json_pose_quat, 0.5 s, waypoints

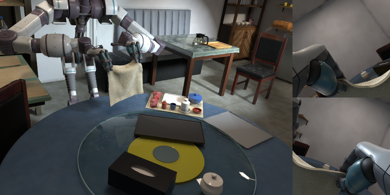R 756 -68 290, 64 21 -74, 75 1 66, 0, tips 22 50 152, 29 70 154, 6 68 153. L 753 115 328, 72 -2 -69, -69 2 -72, 0, tips 19 -46 154, 27 -64 155, 6 -61 155. Base. Camera 2048 -608 794, -76 48 -43, 49 86 9
{"right": {"position": [0.756, -0.068, 0.290], "rotation": [0.177, 0.629, 0.687, 0.318], "gripper": 0.000, "thumb": [0.022, 0.050, 0.152], "index": [0.029, 0.070, 0.154], "middle": [0.006, 0.068, 0.153]}, "left": {"position": [0.753, 0.115, 0.328], "rotation": [0.272, -0.641, 0.660, -0.282], "gripper": 0.000, "thumb": [0.019, -0.046, 0.154], "index": [0.027, -0.064, 0.155], "middle": [0.006, -0.061, 0.155]}, "base": [0.000, 0.000, 0.000]}

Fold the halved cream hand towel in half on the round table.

{"right": {"position": [0.764, -0.087, 0.304], "rotation": [0.254, 0.615, 0.688, 0.291], "thumb": [0.024, 0.066, 0.146], "index": [0.029, 0.059, 0.149], "middle": [0.006, 0.065, 0.152]}, "left": {"position": [0.754, 0.117, 0.310], "rotation": [0.280, -0.659, 0.642, -0.274], "thumb": [0.023, -0.073, 0.145], "index": [0.028, -0.047, 0.149], "middle": [0.007, -0.053, 0.151]}}
